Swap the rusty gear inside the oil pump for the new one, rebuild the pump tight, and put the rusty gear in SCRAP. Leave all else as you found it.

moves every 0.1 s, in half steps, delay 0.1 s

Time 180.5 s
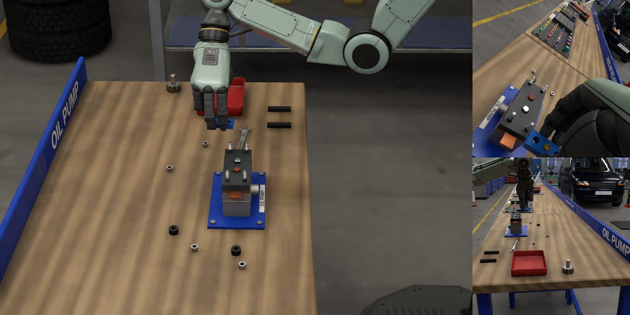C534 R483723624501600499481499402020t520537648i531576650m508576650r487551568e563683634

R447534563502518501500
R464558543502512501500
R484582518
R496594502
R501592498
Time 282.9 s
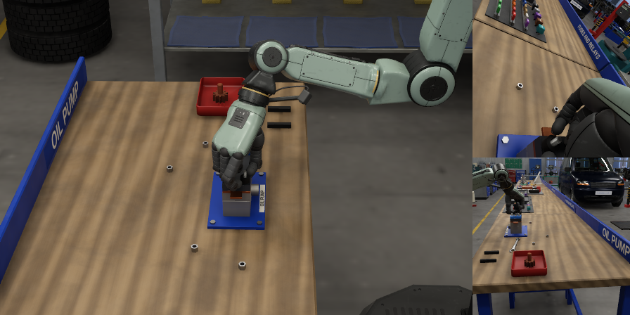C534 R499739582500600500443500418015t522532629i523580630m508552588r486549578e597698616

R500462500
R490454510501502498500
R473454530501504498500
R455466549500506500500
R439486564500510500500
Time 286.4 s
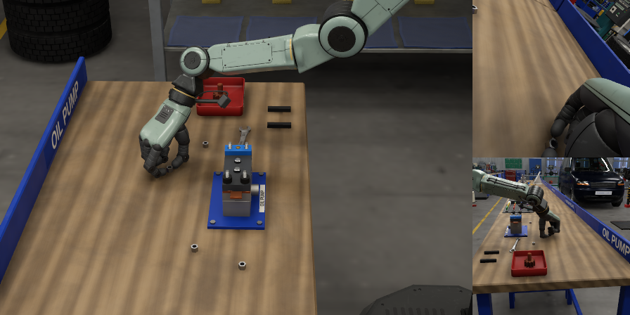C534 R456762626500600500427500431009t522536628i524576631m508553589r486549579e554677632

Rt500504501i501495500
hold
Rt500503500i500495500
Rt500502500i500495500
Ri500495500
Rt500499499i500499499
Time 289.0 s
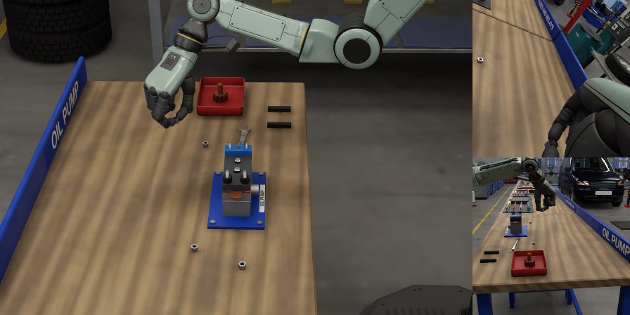C534 R466727622499600500438500422002t522540628i524568631m508553582r486550573e566686629

R593500463500460497500
R593500463500460497500
R593500463500462497500
R583506466500466497500
R569512473500472497500
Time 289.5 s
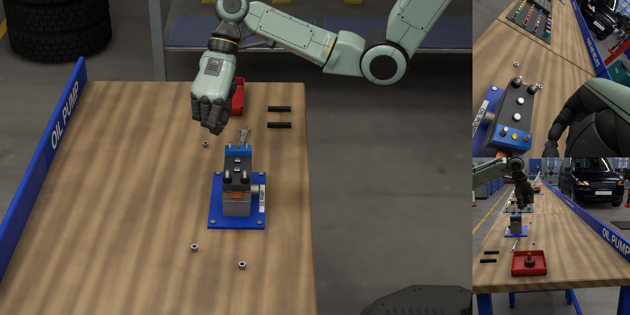C534 R492727612499600501469500405002t522540628i524568631m508553582r486550573e579692625

R546520481498480496500
R523528489498490496500
R507520497498496499500
hold
hold
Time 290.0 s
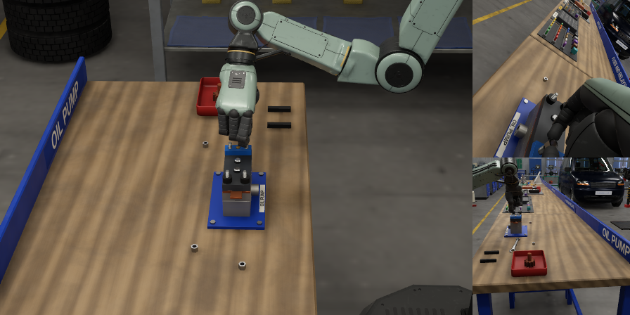C534 R500731609500600500481500402002t522540628i524568631m508553582r486550573e583694624

hold
hold
R501502498
R501504498
R500506500
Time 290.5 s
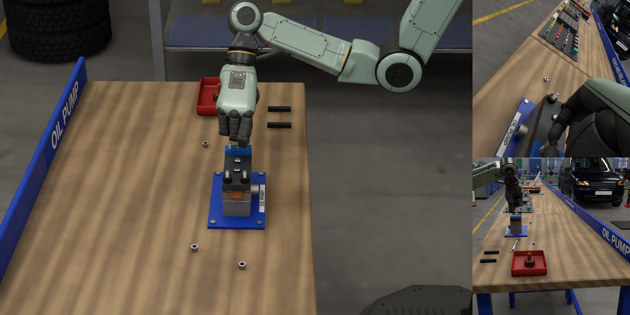C534 R501732609500600500481500402002t522540628i524568631m508553582r486550573e583694624

R500506500
R500504500
R500504500
R500506500
R500506500
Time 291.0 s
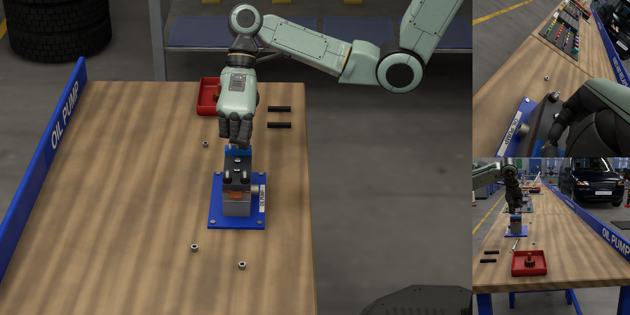C534 R500733609500600500481500402002t522540628i524568631m508553582r486550573e584694624

hold
hold
hold
R500504500500508500500
R500506500500518500500
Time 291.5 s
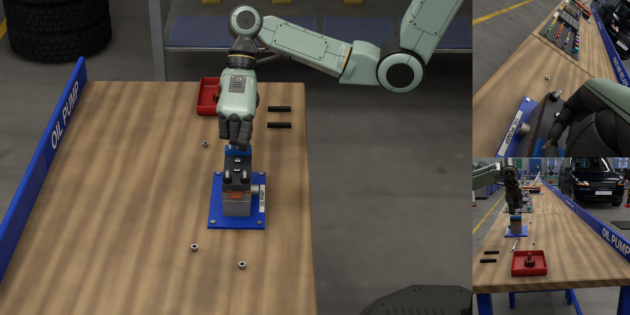C534 R500734609500600500480500402002t522540628i524568631m508553582r486550573e584694624

R500506500500518500500
R500504500500516500500
hold
hold
R497500500t501502500
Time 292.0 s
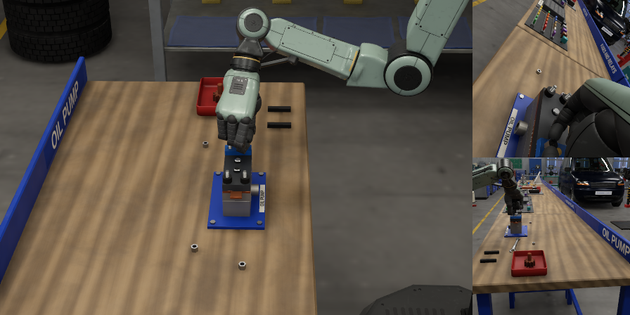C534 R500735609500600500468500405002t522540629i524568631m508553582r486550573e588696623

R496500502500498500500t500501500i500499500
R496498502500484500500t500499500i500501500
R496496499500468500500
R488498499500460500500t500499500i500501500
R482500497500462500500t500499500i500501500
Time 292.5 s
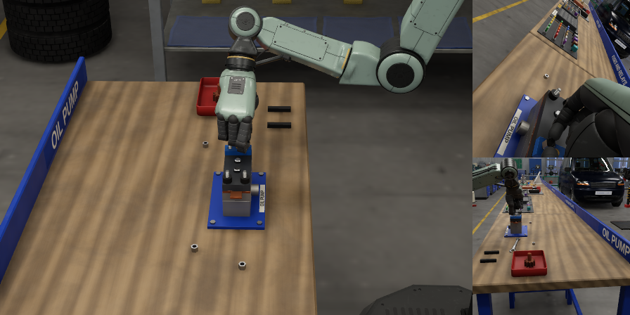C534 R499735609500600500488500401004t522538629i524569631m508553582r486550573e581693624

R487500491500476500500t500498500i500502500
R500498483t500499500i499504500m500500502r500499502
R525498486t500501500m500500505r500499504
R544500497m500500503r500499505
R538502515t504503499i500501499m500500503
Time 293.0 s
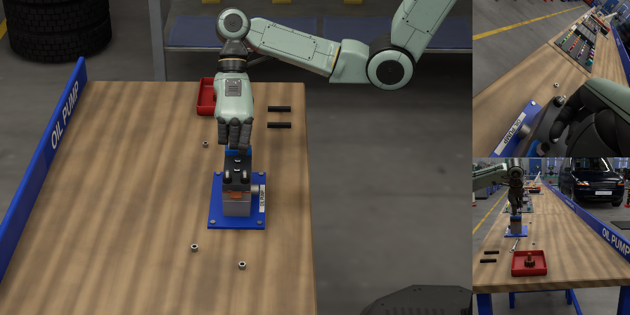C534 R501734607499600500498500400008t517536630i524574631m508552586r486549577e580693624

R521504525t506504498m500500502
R492500521m500500502
R475500511501500498500t500501500m500500502
R466500503t499500500r500500501
R467500498i500497500
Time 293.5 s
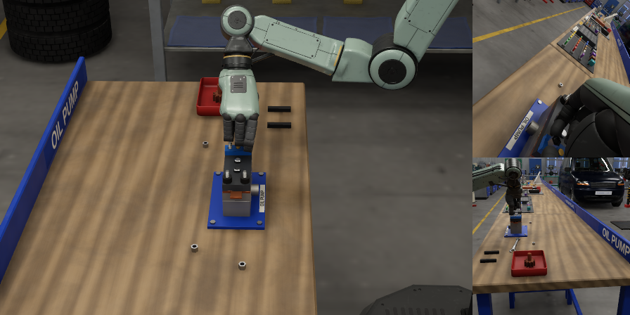C534 R500735610500600500499500400006t522539629i524576631m508552589r486548579e578692625

R482500484
R501500471
R525500476
R543500492
R539502514t504502500
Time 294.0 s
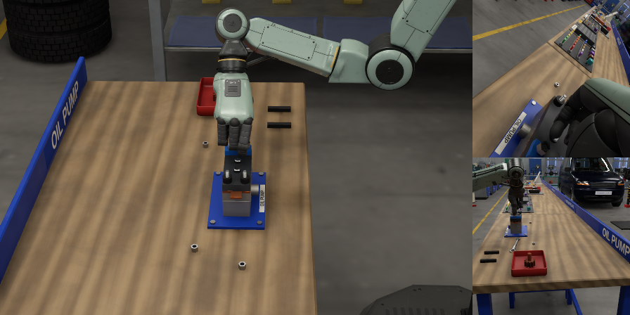C534 R501734607500600500498500400008t516536630i524573631m508552589r486548580e580693624

R522504528t507504499
R494500523t504503499
R475500511t501501500
R466500503t499500500i500500499
R464500499i500498499
